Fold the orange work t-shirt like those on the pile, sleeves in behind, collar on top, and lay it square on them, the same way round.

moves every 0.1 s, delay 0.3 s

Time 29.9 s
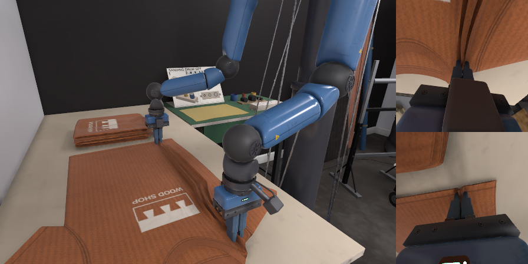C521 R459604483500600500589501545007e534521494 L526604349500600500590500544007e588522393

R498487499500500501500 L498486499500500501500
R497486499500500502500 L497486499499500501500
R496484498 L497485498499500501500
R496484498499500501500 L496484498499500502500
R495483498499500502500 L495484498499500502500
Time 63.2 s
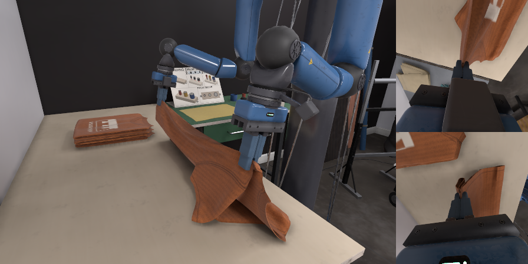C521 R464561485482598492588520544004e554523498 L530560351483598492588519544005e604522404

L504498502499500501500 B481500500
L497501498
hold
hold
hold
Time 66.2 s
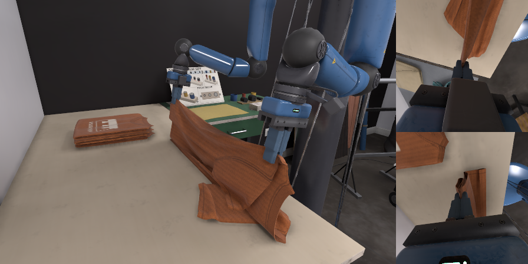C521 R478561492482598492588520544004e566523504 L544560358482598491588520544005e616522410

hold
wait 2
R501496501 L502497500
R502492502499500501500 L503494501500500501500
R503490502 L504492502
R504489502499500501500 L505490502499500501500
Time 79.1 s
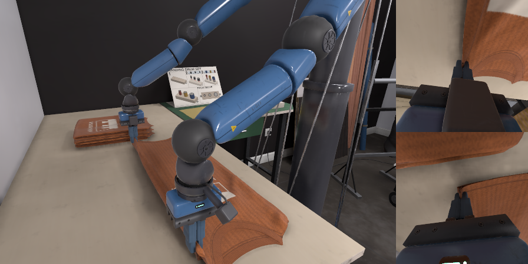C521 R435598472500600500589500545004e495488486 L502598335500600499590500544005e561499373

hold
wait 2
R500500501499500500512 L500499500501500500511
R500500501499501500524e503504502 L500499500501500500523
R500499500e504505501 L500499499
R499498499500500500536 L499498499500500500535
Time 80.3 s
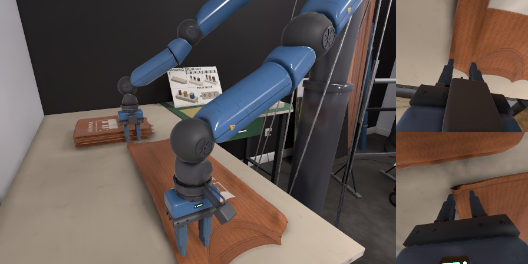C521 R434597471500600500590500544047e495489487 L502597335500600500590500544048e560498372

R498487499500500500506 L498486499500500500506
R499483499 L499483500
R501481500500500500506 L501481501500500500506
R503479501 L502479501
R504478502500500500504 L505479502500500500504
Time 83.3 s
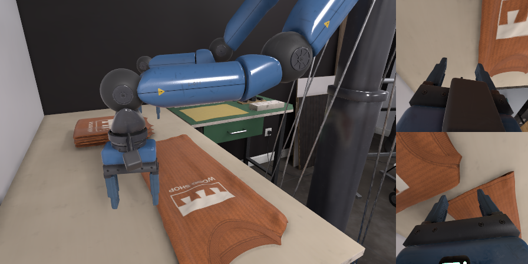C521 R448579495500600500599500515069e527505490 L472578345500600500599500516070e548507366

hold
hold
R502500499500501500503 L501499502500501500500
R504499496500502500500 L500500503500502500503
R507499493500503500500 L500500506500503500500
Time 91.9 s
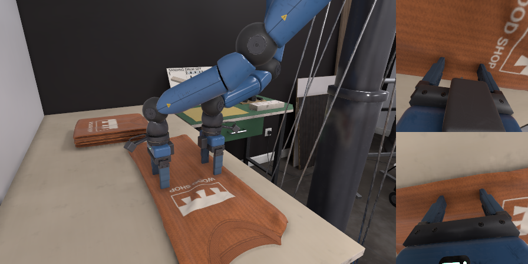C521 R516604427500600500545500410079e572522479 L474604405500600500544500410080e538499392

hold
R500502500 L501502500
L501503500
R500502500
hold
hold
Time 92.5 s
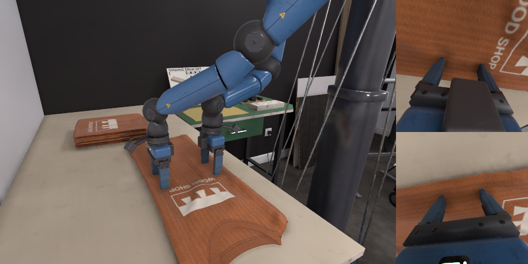C521 R516604427500600500545500410079e572522478 L474604406500600500544500410080e537499392

R500503500 L500503500
hold
hold
hold
R500503500500500500494 L501502500500500500493
R501503499 L502502499
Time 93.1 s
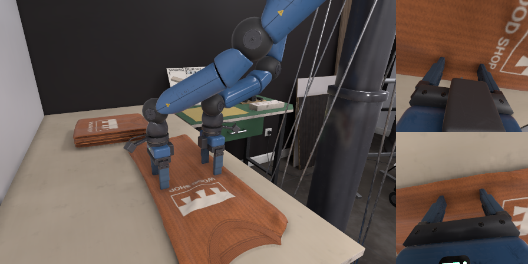C521 R516604427500600500545500410079e572522478 L473604406500600500544500410080e536498393

R502503497500500500490 L502503497500500500490
R502503497 L502503496
R502503497500500499490 L503503496500500500491
R502503497501500499492 L503504496
R502503496501500500490 L503504496500500499495
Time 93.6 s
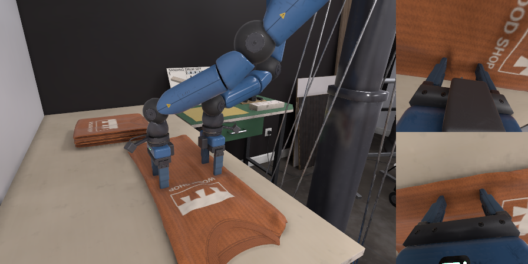C521 R516604426499600500545500410070e572522478 L474604405500600500544500410070e538500392

R501503497500500500500 L504504495
R501503497500500500493 L504504495500500500494
R502503497 L504504495
R502503497500500500495 L504504495500500499494
R502503496 L504504495
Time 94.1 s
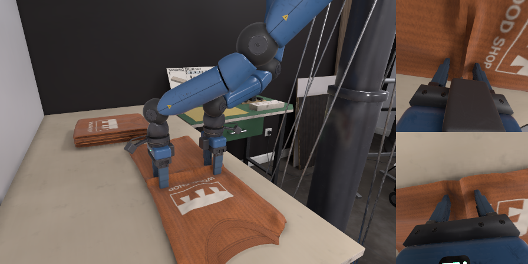C521 R517604424500600500545500410051e571522477 L474604404500600500544500410051e540502391

R501503497500500499494 L503504496500500499495
R501504497 L504504496
R501504497500500500494 L504504496500500500494
R502503496 L504504495
R502503497500500500494 L503504495500500499494
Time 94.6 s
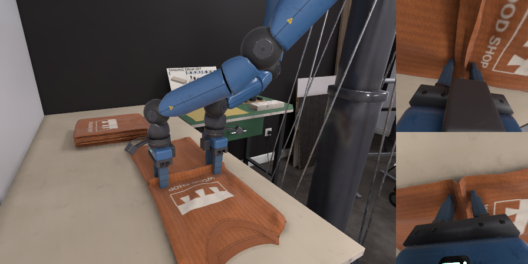C521 R518604423500600500544500410039e571522477 L475604402500600500544500410040e542503390

R502503497 L503504495
R501503497500500499494 L503504496499500500494
R501503496 L504504495
R501503496500500500494 L504504496500500499494
R502503496 L504504495
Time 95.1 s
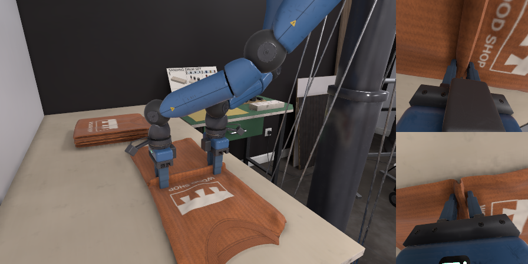C521 R518604421499600500544500410022e571522476 L476604400500600500544500410023e544505389

R502503496500500500493 L503504495500500499493
R502503496 L503504495
R502504497500500499495 L503504496500500500495
R501503497 L503504496
R501503497500500500495 L503504496500500499495
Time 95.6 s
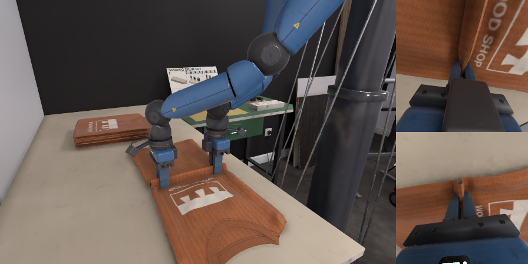C521 R519604420499600500544500410012e571522476 L477604399500600500544500410012e545506388

R501503497500500500495 L503504496500500499495
hold
R501504499
hold
hold
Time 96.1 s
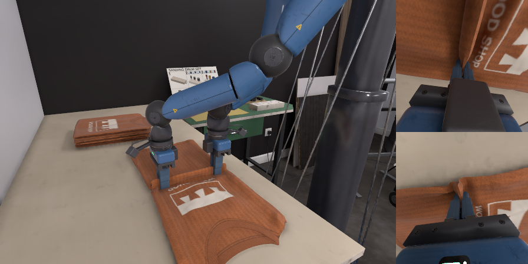C521 R520604418499600500544501410007e570521475 L477604398500600500544500410008e547507387

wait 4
R500500500 L502500498
R500495499499500499500 L502496497499499500500
R501491499 L501491497
R501488499 L501488498
R501486498 L501485499
R500484498 L501484499
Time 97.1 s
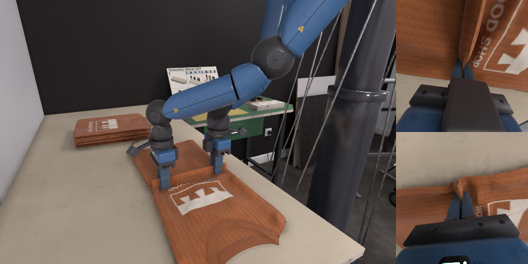C521 R520602418500600499544499410007e571522476 L478602397500600500545500411008e550509387

R500483498500500501500 L501483498
R500482498 L501482497
R500480498500500501500 L501481497
R500480498 L500480498
R501480498500500501500 L500479498
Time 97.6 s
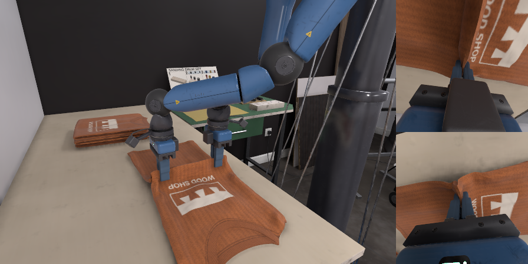C521 R520594417500600499544499410007e572522477 L478594396500600500545500411008e555512386

R500479497 L500479498
R500478497499500501500 L500478497
R499478497499500502500 L500478497
R499478497500500503500 L500478497
R499478496500500503500 L499478496
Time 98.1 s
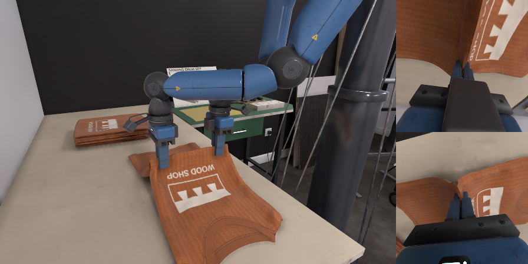C521 R520582416498600498545500410007e573522478 L478582395500600500545500411008e557513385

R498478496500499503500 L499478496501500500500
R497478496500499503500 L498478496
R497479496499499504500 L498480496501499500500
R497480497500499504500 L498480496502499501500
R497482498500499504500 L498481496502499501500
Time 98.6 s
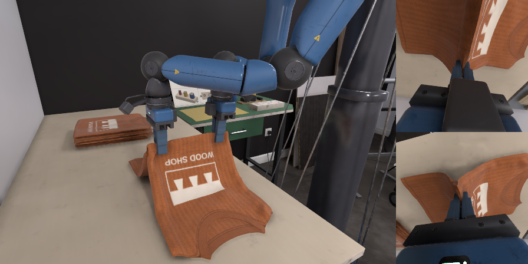C521 R519570414492600497545501411007e573522477 L478570393500600500545500411008e557513384

R497483498500499504500 L498482496502499501500
R497484499501498504500 L498484497502498501500
R496485499501497504500 L498486496502497501500
R495487500502497504500 L498487496503497501500
R495488500502497504500 L499488496503497501500
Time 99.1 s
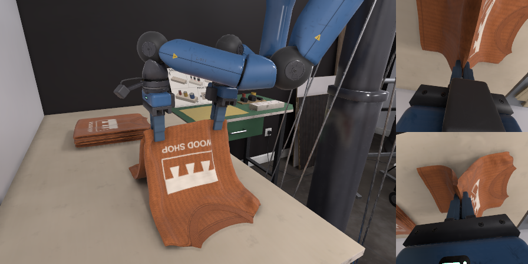C521 R517559412485599496547504412007e573522476 L477559390498600504546504411008e557513383

R496490500501497504500 L499490497502497502500
R497492500501497503500 L499493497502497501500
L500495498
L500498500
L500500501500500501500
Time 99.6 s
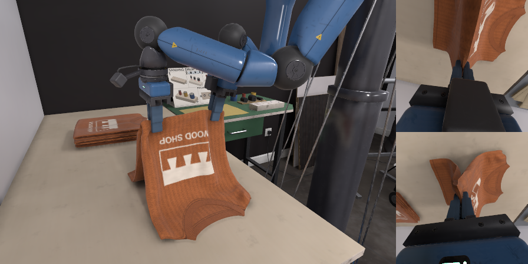C521 R515553412478598498551509415007e572522475 L476553388495600508551509414008e556513381

R500500501500500501500
hold
R501499500
hold
hold
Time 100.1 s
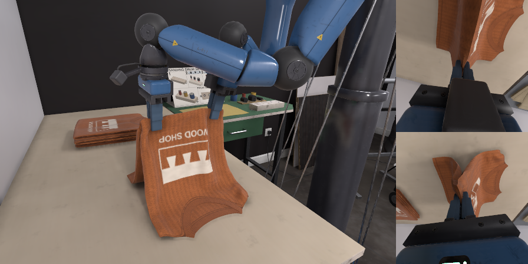C521 R515552412477597498552510415007e572522475 L476552388495600508552510415008e557513381

hold
R500499499
hold
hold
hold
hold
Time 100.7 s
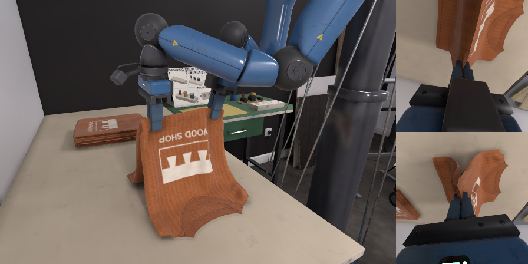C521 R515552412477597498552510415007e572522475 L476552388495600508552510415008e557513381

hold
R498496502501499501500 L499495500502498501500
R497492503502498502500 L497491499503497501500
R496491502502497503500 L497490499503497501500
R496492501502497503500 L498492498503497502500
R495492501503497503500 L498493497503497502500
R495492501503496503500 L498492497503497502500
R495492502503496503500 L498491497503496503500
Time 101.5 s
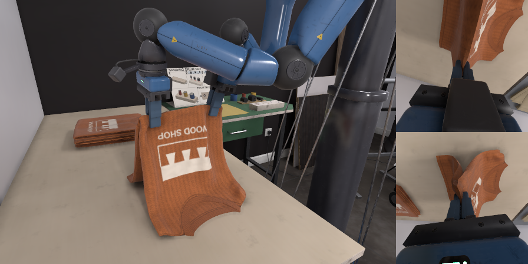C521 R513549413474597499554514417007e571521474 L475549388493599512555514417008e556513380

R494491502503495504500 L498491496503495503500
R493490501503495504500 L498491496504495502500
R493490501503495503500 L498490495504495503500
R493490502504494503500 L499490495504494503500
R493490502504494504500 L499490494504494503500
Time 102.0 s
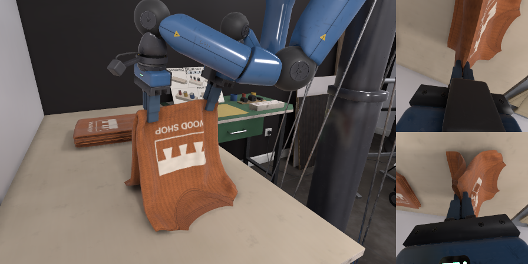C521 R510545414469595502559521422007e570521472 L474545386487598517560521423008e557513378

R492490502504494504500 L499490494504493503500
R491490502504493504500 L499490494504493504500
R491489502504492504500 L499490494504493504500
R491489502504492504500 L500489494504492504500
R491489503504492504500 L501489494503491504500
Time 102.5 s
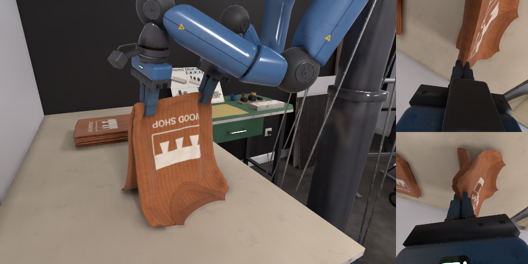C521 R506539415462593504566530431007e569521470 L473539383479595522567530432008e559514376

R491489503504492504500 L501489494503491504500
R491488503503491504500 L501488495503491504500
R491488504503491504500 L501488496503491504500
R490488505504491504500 L502488496503491504500
R490488505505491504500 L502488497503491505500
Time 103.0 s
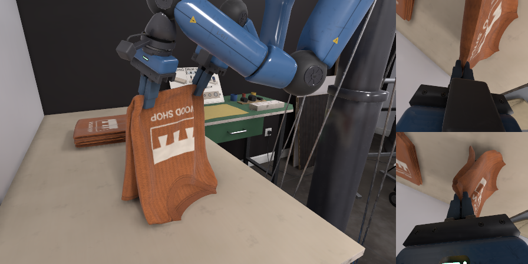C521 R500533416455589504573540445007e568520469 L473533379469592524574539445008e562516375

R490487506504491504500 L502488498503490505500
R489487506504491504500 L503487498503490504500
R490488507504491504500 L505488499502490504500
R490487507504491503500 L505488500502489504500
R491487508504491503500 L505487502502489504500
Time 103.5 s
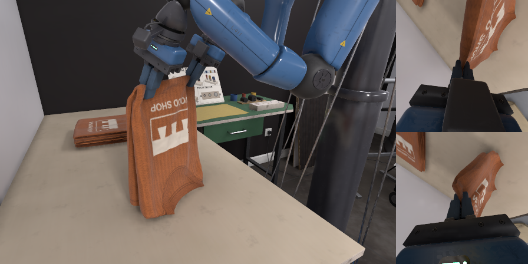C521 R495527419448586502578548461007e567520470 L474527378457588522578548461008e567517375

R491487508504492503500 L506487502501490504500
R490488508504492503500 L506488503501490503500
R490488508504491503500 L506488504501489503500
R490489509503491503500 L505489505501489503500
R490489509503492502500 L505489505501490503500
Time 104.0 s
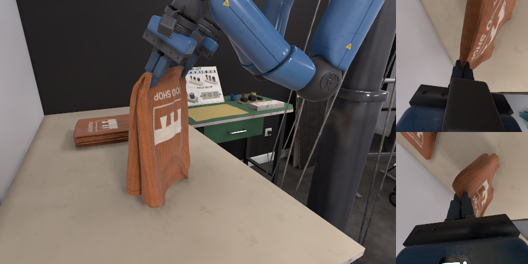C521 R489520423443582499580555478007e565520470 L477520378447583515581555478008e572519377

R490491509503492502500 L505491506500490502500
R490492509503491502500 L506492507500490502500
R491493510503492502500 L507493509500490502500
R492493511502492502500 L507493511500490502500
R492493512502492502500 L507493512500491501500
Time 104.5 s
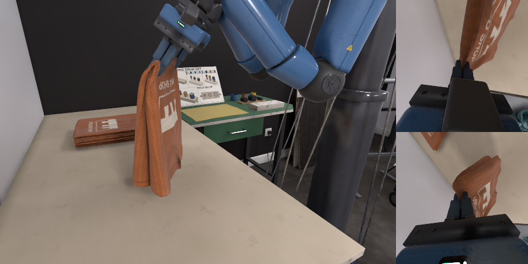C521 R483514427440580495580559494007e563520471 L480514381441581504581559495008e575520380

R493494512502492501500 L508494512501491501500
R494495512502492501500 L507495513501491501500
R494495512501493501500 L507496513500492501500
R494496511501493501500 L507496512500492501500
R495497510501493501500 L506497512500492500500
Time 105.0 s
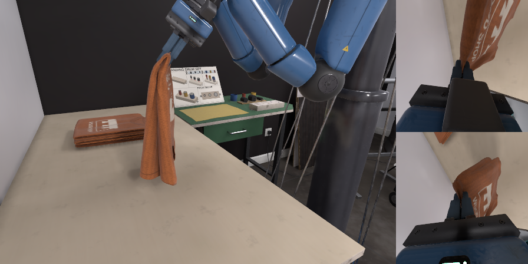C521 R478511434440579488579561509007e561520474 L484511387439579494578561510008e576520383

R496498510501494500500 L506497512500493500500
R496498510501494500500 L506497512500494500500
R496498509501495501500 L506498512500494500500
R496498509501495501500 L505499512500494500500
R497498509501495500500 L505499511500495500500
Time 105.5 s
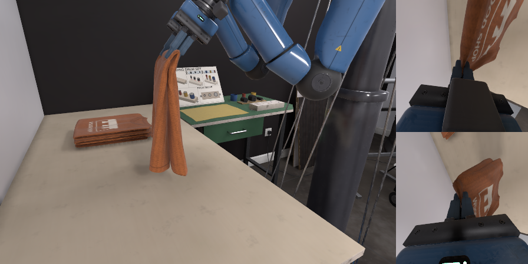C521 R475510440441579482576562520007e560520476 L487509394440579484576562520008e576520387

R498498508501496500500 L505499510500495500500
R498499507501496500500 L504499509501496500500
R498499507501496501500 L504499509501496500500
R498499506501497501500 L504499508500496500500
R499499506501498500500 L503499507500497500500
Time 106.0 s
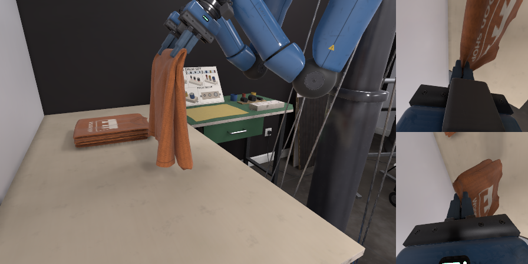C521 R473509444442579478574562527007e559520478 L490509400442579479574562528008e575519390

R500499503500498500500 L501499504
hold
R500500500
hold
hold
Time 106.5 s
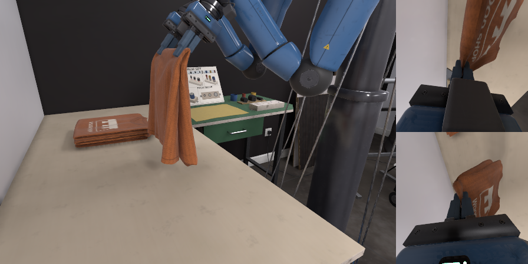C521 R473509447443579476572562531007e559520479 L491509404443579476572561531008e574519392

hold
hold
hold
hold
hold
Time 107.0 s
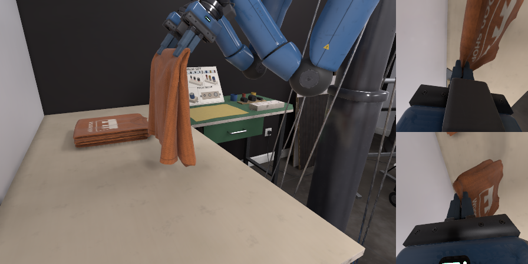C521 R472509447443579476572562531007e559520479 L491509404443579476572561531008e574519392

hold
hold
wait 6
R500499503 L501500504
R500499507 L501500508499499501500
R500500510 L500499510
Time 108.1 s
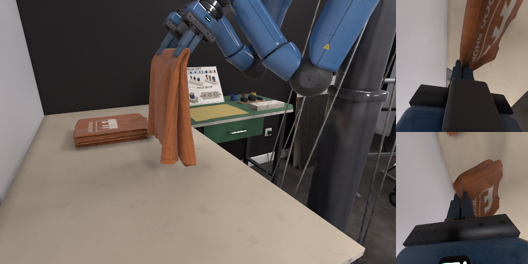C521 R472509447443579476572562531007e559520479 L491509404443579476572561531008e574519392

R499500511 L500499512
R499500513 L500500513
R499500514 L500500514
R499499515500499501500 L500499515
R499499516 L500499516
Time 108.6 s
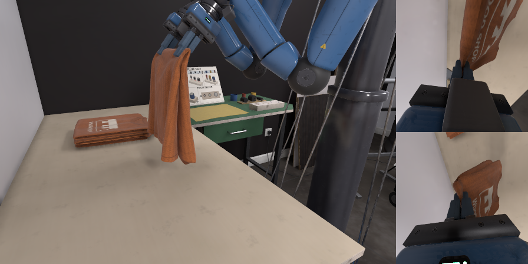C521 R472509452443579476572562531007e559520481 L491509409443578475572562531008e574518394

R500500517 L500500517500499501500
R500500518 L500500518
R499500519 L500500519
R499500519500499501500 L500500519
R499500518 L499500519
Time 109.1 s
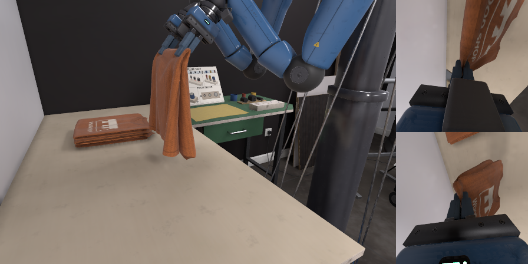C521 R471509462443578475572562531007e560520484 L490509418443578474571563531008e572517399

R499499518 L499499519500499501500
R499499518 L500499518
R499500518 L500499517
R500500517500499501500 L500500517
R500500516 L500500517500499501500
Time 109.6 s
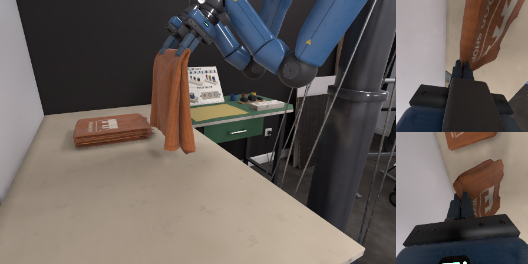C521 R470509472442578474571563532007e560520487 L490509429442577474571563532008e570515404

R499500516 L500499516
R499499515 L500500514
R500499513 L500500513
R500500511 L500499512
R500500509500500501500 L500499510
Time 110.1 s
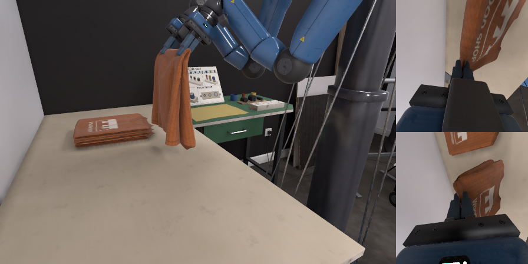C521 R470509481442577474570564532007e560520489 L490509438442577473570564532008e568513409

R500499507 L500500508500500501500
R500499505
hold
hold
hold
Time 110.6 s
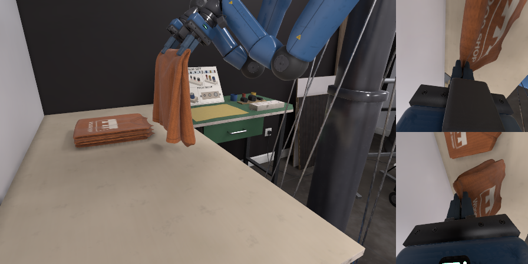C521 R470509486442577474570564532007e560520490 L489509443441576473569565532008e568512412

hold
hold
hold
hold
hold
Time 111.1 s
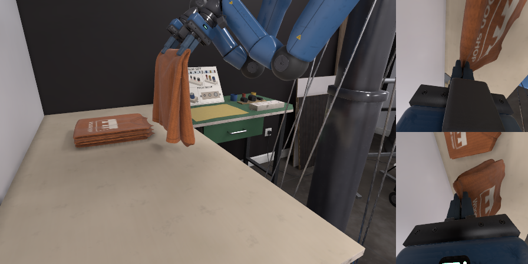C521 R470509486442577474570564532007e560520490 L489509443441576473569565532008e568512412

B501497500
B503489500
B505479500
R499501504500499500500 L499500504 B508469500
R498502506 B510461500
B512453500
B513448500
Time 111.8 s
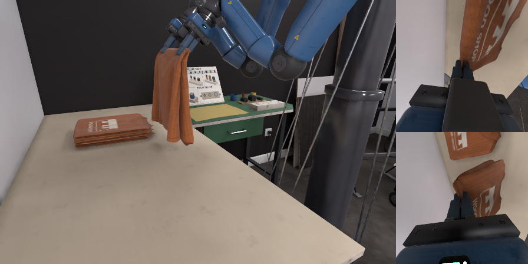C521 R468509490441577474570564532007e556520498 L487509447441576474569564532008e564512419

B514444500
B515442500
B515441500
B515442499
B514444499
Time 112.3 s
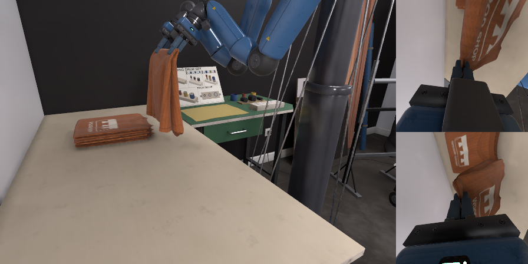C521 R456509518442577473570564532007e544520526 L475509476441576473570565532008e552512447

B514448500
B512453500
B510461500
B508469500
B506478500
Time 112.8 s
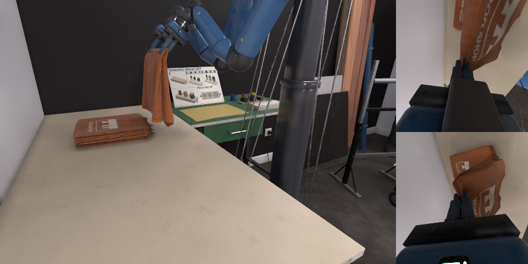C521 R442509549442577473570564532007e532520555 L462509506441576473570565532008e540512476

R502498496 B503488500
hold
hold
hold
hold
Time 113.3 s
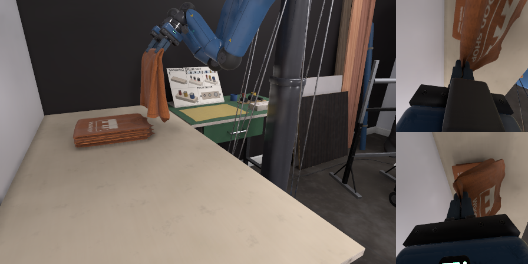C521 R437510561442577473570564532007e528520565 L457509518441576473570565531008e536512486

hold
hold
B500500500
hold
hold
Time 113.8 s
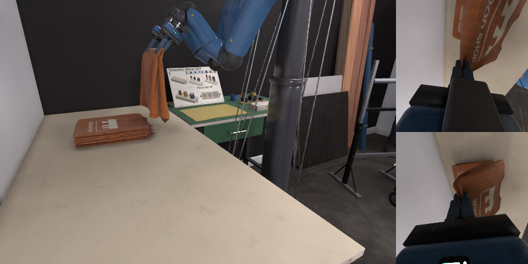C521 R438509560442577474570564532007e528520564 L457509517441576473569565532008e536512486

hold
hold
hold
hold
hold
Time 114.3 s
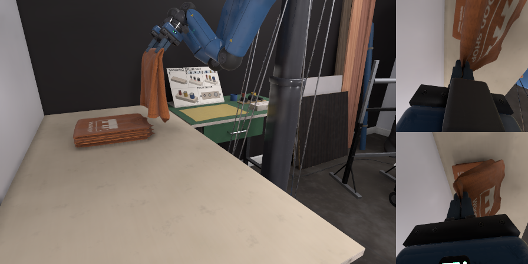C521 R438509560442577474570564532007e528520564 L458509517441576473569565532008e536512486

hold
hold
hold
hold
hold
